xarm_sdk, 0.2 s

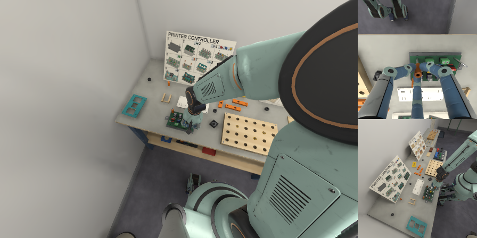R 304 240 81, -2 2 -100, 50 87 1, 10, tips 0 -12 146, 12 7 146, -11 6 147. Base. Camera 32 227 669, 44 13 -89, 28 -96 0
arm.set_servo_cartesian([303.9, 240.0, 80.9, 179.5, -1.7, 150.2])
arm.set_gripper_position(57)
arm.move_thumb(0.0, -11.6, 146.3)
arm.move_index(11.9, 6.8, 146.0)
arm.move_middle(-11.4, 6.3, 146.7)
base.move(0.0, 0.0, 0.0)

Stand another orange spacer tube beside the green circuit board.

arm.set_servo_cartesian([303.9, 240.0, 66.9, 179.5, -1.7, 150.2])
arm.set_gripper_position(0)
arm.move_thumb(0.0, -3.9, 141.9)
arm.move_index(2.1, 0.0, 140.1)
arm.move_middle(-0.8, 0.6, 141.4)
base.move(-0.1, 0.0, 0.0)
